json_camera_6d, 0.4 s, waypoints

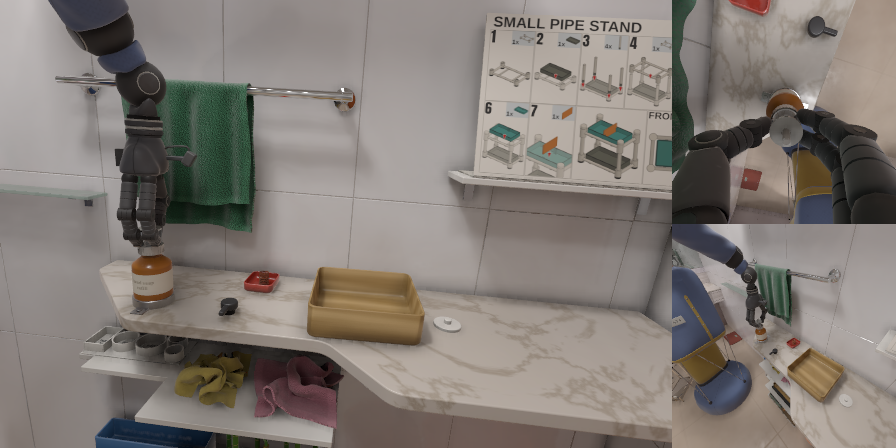R -350 15 679, -7 97 24, 12 25 -96, 29, tips 0 -26 175, 15 25 177, -15 26 178. Camera 345, 7 -97 -25
{"arm": {"position": [-0.350, 0.015, 0.679], "rotation": [0.991, 0.034, 0.133, 0.120, 0.251, -0.960], "gripper": 0.029, "thumb": [0.000, -0.026, 0.175], "index": [0.015, 0.025, 0.177], "middle": [-0.015, 0.026, 0.178]}}

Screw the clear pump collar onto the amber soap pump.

{"arm": {"position": [-0.348, 0.016, 0.677], "rotation": [0.762, 0.210, -0.613, -0.645, 0.155, -0.749], "gripper": 0.014, "thumb": [0.000, -0.005, 0.167], "index": [0.015, 0.011, 0.173], "middle": [-0.015, 0.008, 0.172]}}
